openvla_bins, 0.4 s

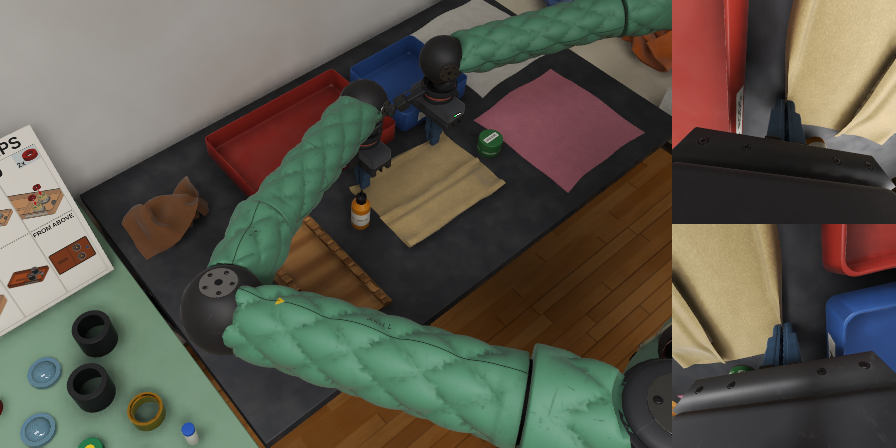R 205 -184 1469, 2 61 79, -63 -61 49, 2. L 54 -87 1398, 2 61 79, 63 61 -49, 2. Base. Camera 1091, 0 -59 -81

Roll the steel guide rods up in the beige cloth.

128 128 128 128 127 128 9 128 128 128 128 128 128 10 128 128 128
